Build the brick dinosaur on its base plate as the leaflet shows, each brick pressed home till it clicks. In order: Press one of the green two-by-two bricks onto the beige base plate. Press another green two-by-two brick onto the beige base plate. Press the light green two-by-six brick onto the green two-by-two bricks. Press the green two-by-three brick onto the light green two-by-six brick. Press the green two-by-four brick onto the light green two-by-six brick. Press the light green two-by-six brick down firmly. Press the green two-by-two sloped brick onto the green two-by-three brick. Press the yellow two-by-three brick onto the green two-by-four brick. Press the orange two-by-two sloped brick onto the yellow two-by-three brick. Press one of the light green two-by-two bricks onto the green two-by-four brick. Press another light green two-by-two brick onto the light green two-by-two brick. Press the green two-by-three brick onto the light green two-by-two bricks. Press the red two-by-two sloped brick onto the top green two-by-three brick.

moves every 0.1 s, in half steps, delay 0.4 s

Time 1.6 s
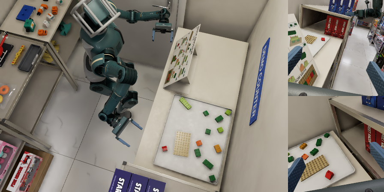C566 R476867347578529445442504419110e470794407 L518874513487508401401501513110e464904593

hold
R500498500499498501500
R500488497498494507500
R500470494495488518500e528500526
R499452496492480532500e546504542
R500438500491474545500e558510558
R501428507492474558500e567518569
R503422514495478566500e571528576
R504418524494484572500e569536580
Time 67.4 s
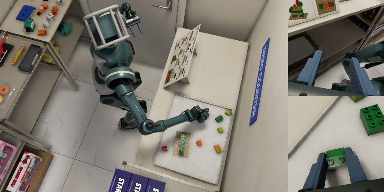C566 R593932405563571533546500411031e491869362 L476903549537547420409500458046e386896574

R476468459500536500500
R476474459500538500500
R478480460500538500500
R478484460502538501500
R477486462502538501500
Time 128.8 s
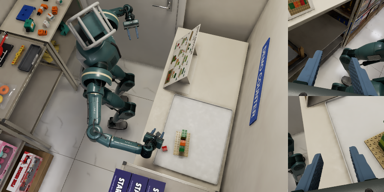C566 R509896364533564569590500457046e420849349 L468903541517547413402500480046e386896587

R506500495500512500500
R511500489499524502500
R514506485499532502500
R516512482497536500497
R515514484497538500500
R512514484499538502500
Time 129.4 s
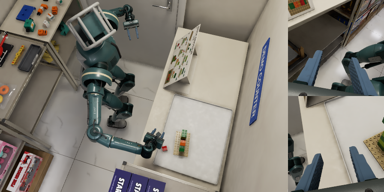C566 R510896363535564568589500454046e420849349 L468903540517547414402500480046e386896586

R512514484499538502500
R511514486499538502500
R510514487499538502500
R510514487499538502497
R508514486498538503500
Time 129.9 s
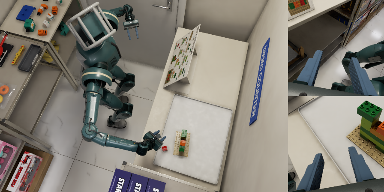C566 R514899359554566552569500428043e414844349 L468903540517547414402500480046e386896586

R508512483498538503500
R508512486499538502500
R507512488499540502500
R504512488500538503500
R506512489500534503497e510492500
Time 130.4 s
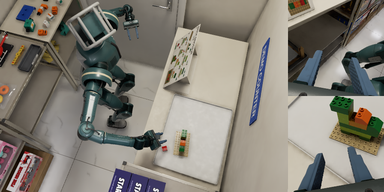C566 R517903355567568529539500408040e410839349 L468903540517547414402500480046e386896586

R504512488500534503500e504510498
R504512488500538503500
R503512487502540501500
R503514487500540500500
R504512488499540502500
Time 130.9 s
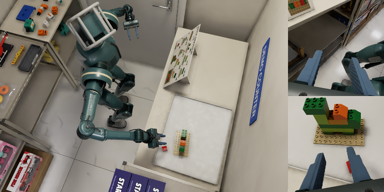C566 R519906352572570504507500400037e411835350 L468903540517547414402500480046e386896586

R503512487500540503500
R501512488502538501500
R500514487502538501500
R500514490500540503500
R500514490500540503500
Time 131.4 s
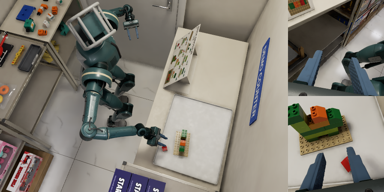C566 R520909349568571480472500404037e414842349 L468903540517547414402500480046e386896586

R499516492502538501500
R499516492502538501500
R498516493502538501500
R498516493500538503500
R498518493502538501500e540532511
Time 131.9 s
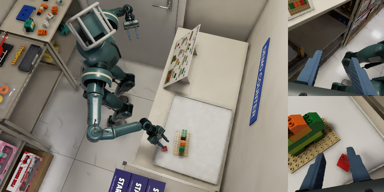C566 R520913346555572458439500420037e420852349 L468903540517547414402500480046e386896586

R498520493502538501500e539532512
R496520495502538501500
R495522496502538501500
R495520496502534501500
R497518498502526501500
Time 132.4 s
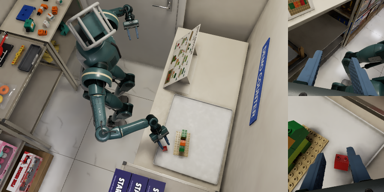C566 R519917344536574443415500447037e430862351 L468903540517547414402500480046e386896586

R498512499500516500500
hold
hold
hold
hold
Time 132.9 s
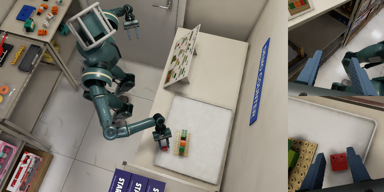C566 R518923343516575436403500476037e439871355 L468903540517547414402500480046e386896586

hold
R498500499
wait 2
R501520498
R502538497
R502546497
